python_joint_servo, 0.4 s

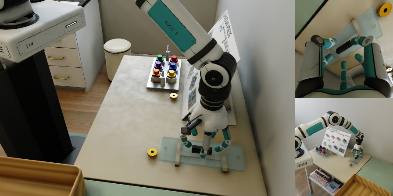R joints -2 64 66 1 51 -108, 726 26 851, -2 1 -100, -33 94 1, 68, tips 0 -42 147, 40 -13 146, 25 34 147, -25 34 146, -40 -13 147. Torso joints 745. Base. Camera 834 -488 1418, -39 68 -62, 87 49 -1
arm.servo_j([-0.035, 1.109, 1.159, 0.011, 0.889, -1.878])
arm.gripper.move(0.068)
arm.move_thumb(0.000, -0.042, 0.147)
arm.move_index(0.040, -0.013, 0.146)
arm.move_middle(0.025, 0.034, 0.147)
arm.move_ring(-0.025, 0.034, 0.146)
arm.move_little(-0.040, -0.013, 0.147)
torso.move(0.745)
base.move(0.000, 0.000, 0.000)

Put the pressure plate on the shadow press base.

arm.servo_j([-0.038, 1.128, 1.158, 0.003, 0.864, -1.878])
arm.gripper.move(0.069)
arm.move_thumb(0.000, -0.042, 0.146)
arm.move_little(-0.041, -0.013, 0.147)
